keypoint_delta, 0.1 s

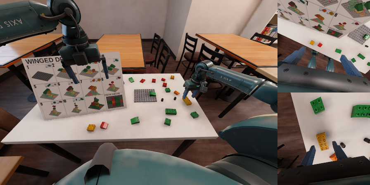R 327 449 437, 0 100 0, -99 0 -15, 54. L -193 227 326, 0 100 0, 96 0 28, 110. Base. Head -16 44. Camera 504, 0 69 72, 100 0 0

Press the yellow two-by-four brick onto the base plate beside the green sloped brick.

R504505500499501502500501496 L500500500 B500500500
